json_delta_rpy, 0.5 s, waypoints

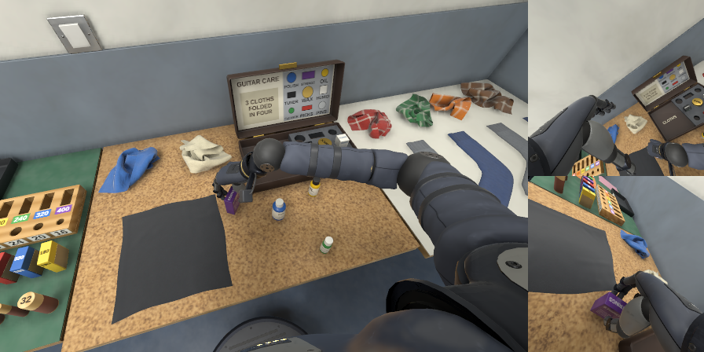R 498 -48 58, 0 0 -100, 59 81 0, 38, tips 15 20 124, 23 73 126, 6 73 125, -10 40 66, -22 39 59. L 500 -96 558, 0 0 -100, -100 0 0, 96, tips 15 12 123, 21 -106 124, 4 -106 125, -13 -107 122, -28 -104 102. Base. Head -18 52. Camera 122 -23 625, 59 -19 -79, -31 -95 0

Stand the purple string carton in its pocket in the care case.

{"right": {"position": {"x": 0.0, "y": -0.1, "z": 0.3}, "grip": 0.22, "thumb": {"thumb_x": 0.1, "thumb_y": 7.9, "thumb_z": 0.0}, "index": {"index_x": 0.0, "index_y": -11.0, "index_z": 0.1}, "middle": {"middle_x": 0.0, "middle_y": -9.2, "middle_z": 0.0}, "ring": {"ring_x": 0.0, "ring_y": -0.2, "ring_z": -0.6}, "little": {"little_x": 0.5, "little_y": 0.0, "little_z": -0.2}}, "left": {"position": {"x": 0.0, "y": -0.2, "z": 0.0}}, "head": {"pan": 0.1, "tilt": 0.0}}
